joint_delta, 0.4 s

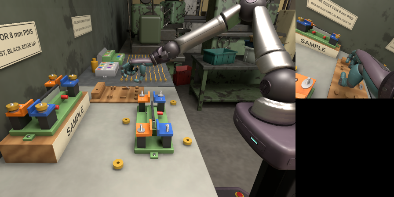R joints 87 49 61 102 53 12 -95, 565 -260 112, 43 20 -88, 90 -11 42, 20, tips 17 23 106, 17 72 108, 6 44 74, -9 40 66, -21 39 60. Torso joints 624. Base. Camera 502 531 408, -3 -90 -44, -100 2 1

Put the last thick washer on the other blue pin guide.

R505612513401617345625501t500500500i500500500m500500501r500500500l500500500 B500500500
